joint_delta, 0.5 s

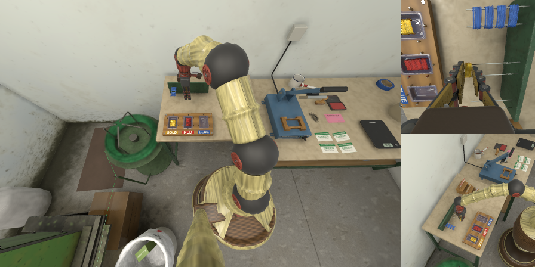R joints -18 27 22 74 0 56 -67, 672 210 906, 0 0 -100, 100 -9 0, 16. Torso joints 138. Base. Camera 41 188 1608, 43 -5 -90, -10 -99 0

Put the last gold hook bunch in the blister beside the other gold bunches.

R445438533577499453555498 B500500500
